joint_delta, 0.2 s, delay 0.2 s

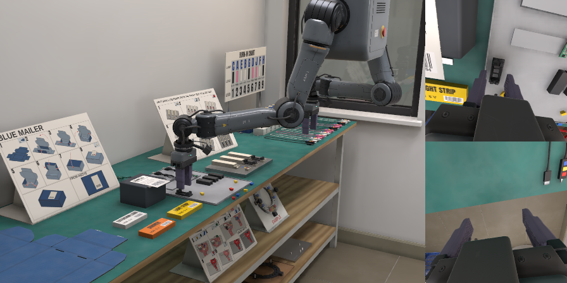R joints -29 -10 16 125 -10 -95 -9, 251 -300 911, 0 0 -100, 0 -100 0, 94. L joints 10 7 32 75 -7 -88 -26, 430 488 848, 0 0 -100, -1 -100 0, 35. Torso joints 587. Base. Camera -551 2058 1476, 47 -85 -25, -87 -49 1

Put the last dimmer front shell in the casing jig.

L498501498498501505501500 B500500500
